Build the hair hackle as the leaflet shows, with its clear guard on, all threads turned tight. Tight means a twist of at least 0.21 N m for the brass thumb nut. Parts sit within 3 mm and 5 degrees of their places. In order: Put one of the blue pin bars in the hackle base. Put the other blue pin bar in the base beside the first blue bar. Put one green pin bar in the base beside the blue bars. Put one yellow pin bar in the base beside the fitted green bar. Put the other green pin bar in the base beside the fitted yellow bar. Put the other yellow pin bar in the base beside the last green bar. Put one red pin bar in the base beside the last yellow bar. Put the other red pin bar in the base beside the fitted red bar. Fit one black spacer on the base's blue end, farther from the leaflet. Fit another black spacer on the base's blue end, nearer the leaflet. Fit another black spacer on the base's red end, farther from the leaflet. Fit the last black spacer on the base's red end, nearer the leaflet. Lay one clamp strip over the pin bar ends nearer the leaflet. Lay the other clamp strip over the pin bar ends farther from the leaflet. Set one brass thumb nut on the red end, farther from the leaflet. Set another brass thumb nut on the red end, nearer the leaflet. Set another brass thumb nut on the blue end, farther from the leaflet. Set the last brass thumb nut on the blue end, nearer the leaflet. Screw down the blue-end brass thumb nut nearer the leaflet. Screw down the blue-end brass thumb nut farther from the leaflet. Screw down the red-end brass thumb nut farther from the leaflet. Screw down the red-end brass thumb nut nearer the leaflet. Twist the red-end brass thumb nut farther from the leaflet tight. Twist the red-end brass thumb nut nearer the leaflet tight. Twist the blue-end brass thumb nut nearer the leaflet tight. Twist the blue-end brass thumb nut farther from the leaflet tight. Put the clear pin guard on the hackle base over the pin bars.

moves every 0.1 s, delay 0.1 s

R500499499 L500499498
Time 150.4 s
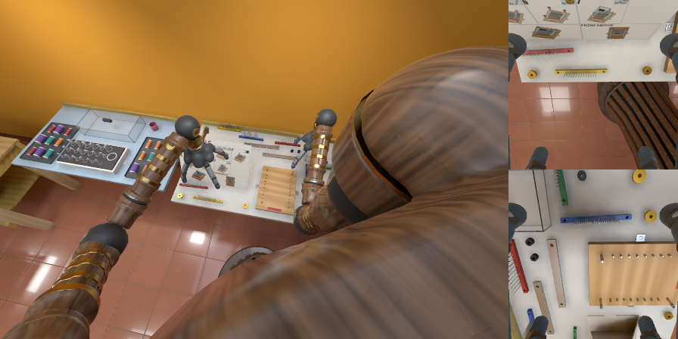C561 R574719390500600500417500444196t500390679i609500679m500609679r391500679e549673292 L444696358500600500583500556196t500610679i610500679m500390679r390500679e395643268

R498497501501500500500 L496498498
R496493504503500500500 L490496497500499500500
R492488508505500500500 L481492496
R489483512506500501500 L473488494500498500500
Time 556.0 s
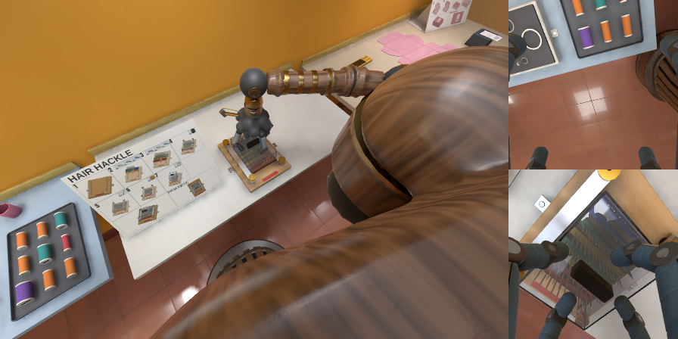C561 R498662371498600501583501556089t500447679i544500678m500555679r452500678e604591366 L318607224500600500544500590196t500610679i610500679m500390679r390500679e362559132

Rt500504500m500505500r494500500
Rm500504500r499500500
Rr501500501
Rm500501500r503500501
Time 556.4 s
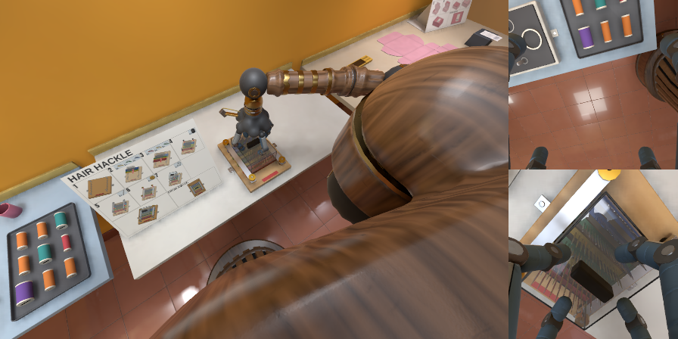C561 R498662371498600501583501556089t500451679i548500679m500560679r445500678e604591366 L318607224500600500544500590196t500610679i610500679m500390679r390500679e362559132

Rr504500501
Rm500497500r504500501
Rm500495500r504500500
Rm500494500r504500500
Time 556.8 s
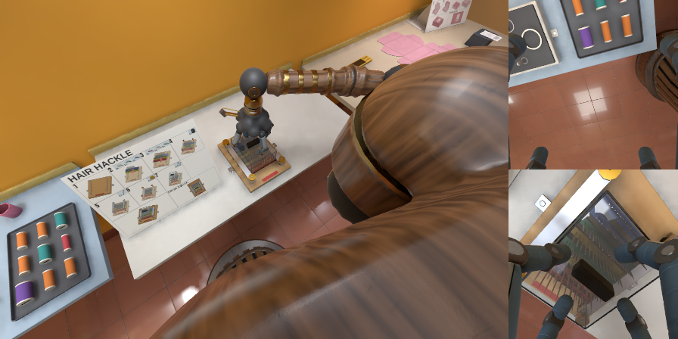C561 R498662371499600501583501556089t500451679i548500679m500559679r448500679e604591367 L318607224500600500544500590196t500610679i610500679m500390679r390500679e362559132

Rm500494500r504500500
Rm500494500r504500500
Rm500495500
Rm500496500
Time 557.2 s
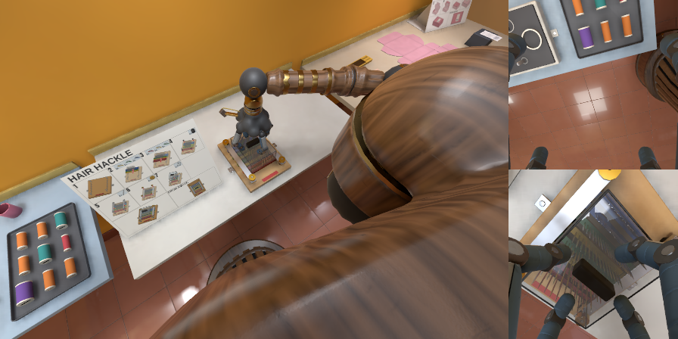C561 R498662371499600501583501556082t500451679i548500679m500552679r452500679e604591367 L318607224500600500544500590196t500610679i610500679m500390679r390500679e362559132

hold
hold
R501500500i501500500r500499500
R501495500t500494500i507500500m500506500r493499501
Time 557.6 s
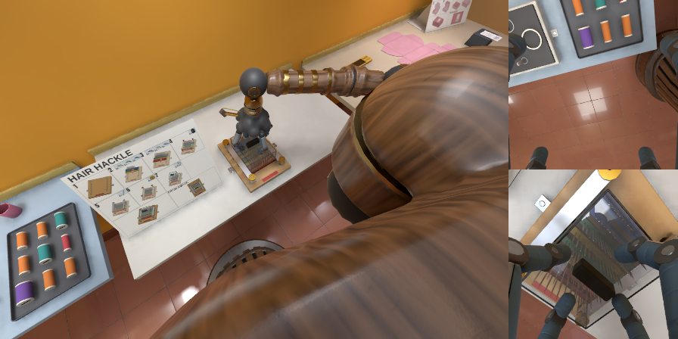C561 R498662371499600501583501556079t500451679i548500679m500549679r453500679e604591366 L318607224500600500544500590196t500610679i610500679m500390679r390500679e362559132

R501488500t500488500i512500500m500511500r485500500
R501479499t500484500i517500500m500516500r482500500
R501472499t500485500i516500500m500516500r483501500e498482506
R501465499t500490500
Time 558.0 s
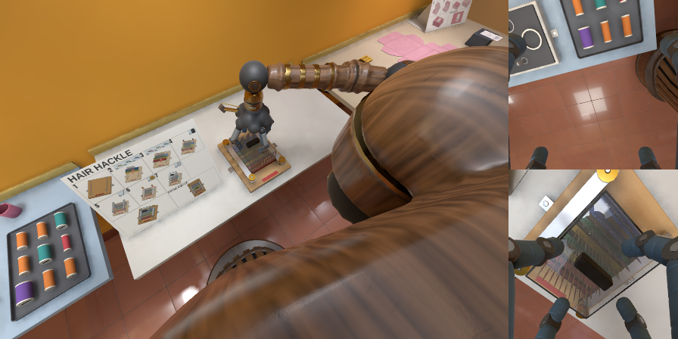C561 R498655371498600501583501556104t500438679i561500679m500561679r438500679e604588367 L318607224500600500544500590196t500610679i610500679m500390679r390500679e362559132

R501461499
R501465500
R501471500
R501480500
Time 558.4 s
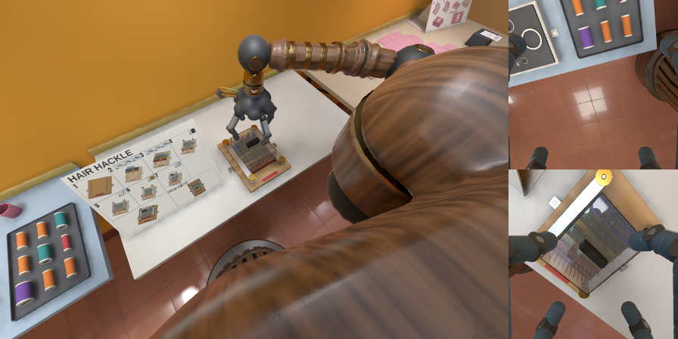C561 R498639371498600502583501556119t500430679i569500679m500569679r430500679e604579369 L318607224500600500544500590196t500610679i610500679m500390679r390500679e362559132

R501487500
Re498493502
hold
hold
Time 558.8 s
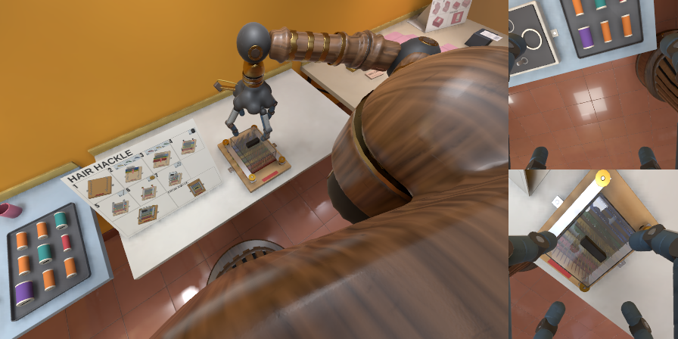C561 R498635371498600502583501556119t500430679i569500679m500569679r430500679e603576370 L318607224500600500544500590196t500610679i610500679m500390679r390500679e362559132

hold
hold
hold
hold
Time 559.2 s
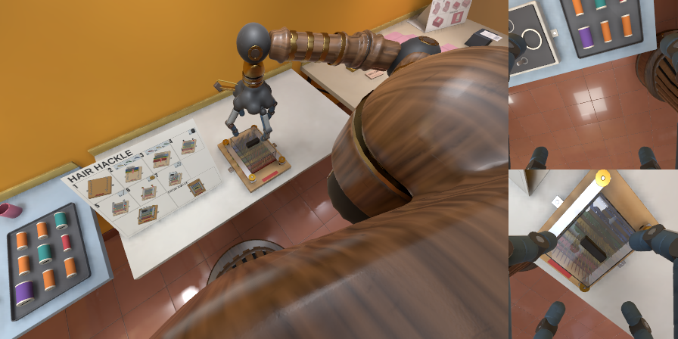C561 R498635371498600501583501556119t500430679i569500679m500569679r430500679e603575370 L318607224500600500544500590196t500610679i610500679m500390679r390500679e362559132

hold
hold
hold
hold
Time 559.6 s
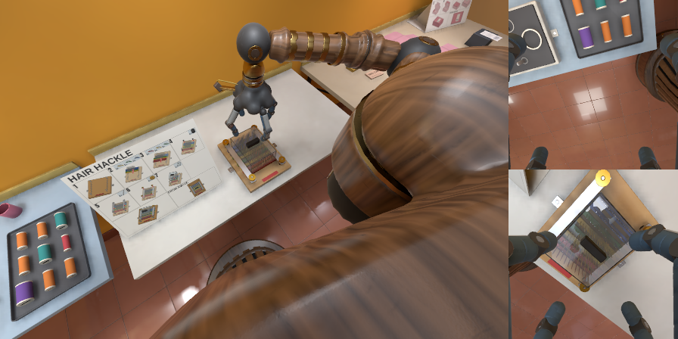C561 R498635371498600501583501556119t500430679i569500679m500569679r430500679e603575370 L318607224500600500544500590196t500610679i610500679m500390679r390500679e362559132

done
